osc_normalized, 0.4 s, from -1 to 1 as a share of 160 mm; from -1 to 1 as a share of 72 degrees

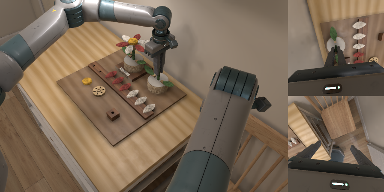R 680 29 278, 0 0 -100, 0 -100 0, 128. L 629 555 113, 0 0 -100, -81 -59 0, 12. Base. Camera 495 -268 862, 6 67 -74, 100 -8 0

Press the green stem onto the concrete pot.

[0.000, 0.000, 0.000, 0.000, 0.000, 0.000, -1.00, -0.003, 0.004, -0.062, 0.000, 0.000, 0.000, 1.00, 0.000, 0.000, 0.000]
